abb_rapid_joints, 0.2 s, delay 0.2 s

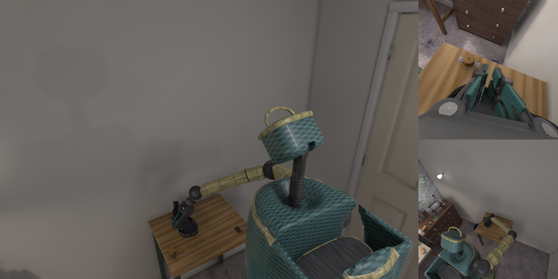R joints 76 14 79 82 106 40 135, 730 257 136, -10 65 -76, 99 16 1, 12. Torso joints 796. Camera -470 522 1313, 82 -35 -45, -42 -91 -5
MoveAbsJ [75.6,14.1,79.3,81.6,106.2,40.5,134.9], vmax, fine, tool0;
g_MoveTo 12.0;
Set_torso [795.9];

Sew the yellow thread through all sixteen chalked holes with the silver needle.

MoveAbsJ [75.2,14.1,79.6,81.5,106.4,40.2,134.5], vmax, fine, tool0;
